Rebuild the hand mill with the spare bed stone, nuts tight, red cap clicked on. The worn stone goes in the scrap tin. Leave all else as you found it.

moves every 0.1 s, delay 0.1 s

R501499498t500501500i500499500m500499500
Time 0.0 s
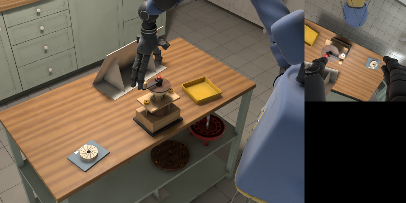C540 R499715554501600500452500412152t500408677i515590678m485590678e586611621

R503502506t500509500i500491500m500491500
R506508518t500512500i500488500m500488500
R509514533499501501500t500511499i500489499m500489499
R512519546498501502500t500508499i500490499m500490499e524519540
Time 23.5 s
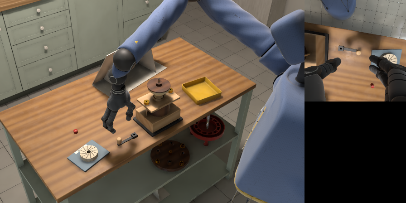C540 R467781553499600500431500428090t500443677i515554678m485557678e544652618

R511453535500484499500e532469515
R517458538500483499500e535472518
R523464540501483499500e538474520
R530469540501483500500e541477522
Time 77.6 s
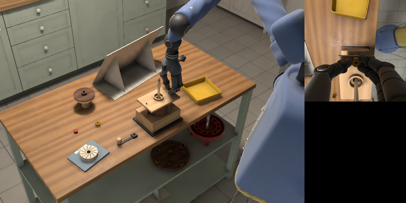C540 R524774604500600500565500424013t500481675i515516677m485517676e605643662

R500498497500452500500e501495497
R500498497500452500500
R501498497500452500500t500512495i500492497m500492497e501494497
R501498497500453500500t500510496i500494498m500494498
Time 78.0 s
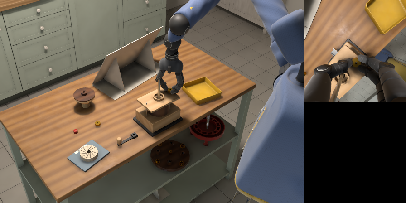C540 R524774603500600500599500486013t500481675i515516677m485518677e605640660

R501498497500466500500t500504498i500497499m500498499
R501498498500483500500t500499500i500501500m500501500e501508506
R501498498500508500500t500498500i500501500m500502500e501519512
R501499499500532500500t500498500i500502500m500502500
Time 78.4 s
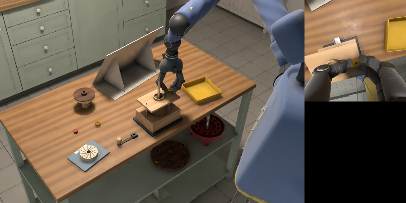C540 R524773603500600500594500535015t500480675i515518677m485518677e605639659

R501500499500544500500
R501499499500547500500e501509506
R501499499500547500500
R501499499500547500500e501508505
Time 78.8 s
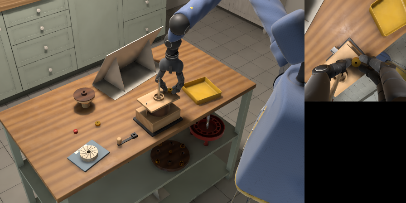C540 R524774603500600500598500478020t500478676i515520677m485520677e606645663

R501499500500548500500
R501498499500548500500e501507504
R501499499500547500500
R501499499500547500500e501508504
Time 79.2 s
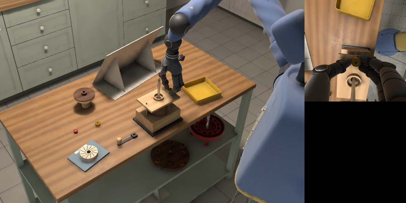C540 R524773603500600500559500419020t500478676i515520677m485520677e606648664

R501499499500548500500t500498501i500501501m500501501
R501498498500548500500t500501500e501507504
R501499498500547500500t500507498i500495499m500496499
R501499498500538500500t500515495i500489496m500490497
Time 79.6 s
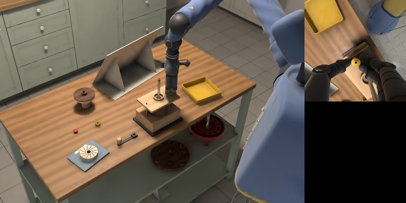C540 R525774604500600500501500400021t500477676i515520678m485521677e606650666

R501499499500522500500t500516494i500488496m500488496
R501498498500498500500t500515494i500489496e501499500
R500498497500473500500i500488496m500491497e501496498
R500498498500457500500t500511496i500490497m500494498
